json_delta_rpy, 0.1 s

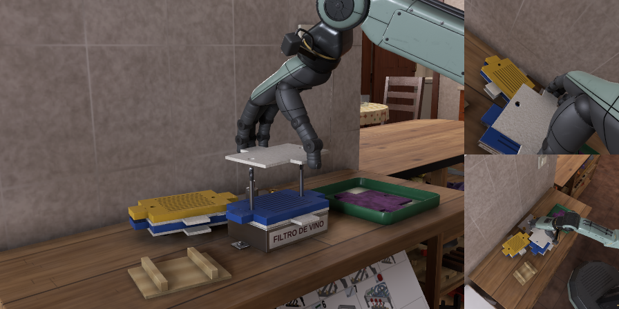R 462 395 136, 0 0 -100, 93 38 0, 115, tips 20 -24 141, 27 138 141, 5 138 143, -17 131 143. Camera -241 657 286, 95 -25 -19, -26 -96 -3

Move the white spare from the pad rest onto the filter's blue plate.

{"arm": {"position": {"x": 0.2, "y": 0.0, "z": -3.6}}}
